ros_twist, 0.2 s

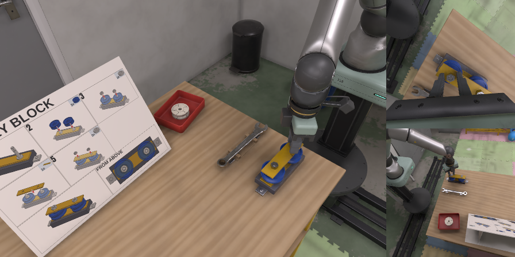R 588 37 76, 0 0 -100, 78 62 0, 26. Camera 1095 220 662, -46 -52 -72, -70 71 -6

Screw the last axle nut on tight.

twist: {linear: {x: 0.001, y: 0.001, z: 0.001}, angular: {x: 0.00, y: 0.00, z: 2.17}}
gripper: {position: 0.026}
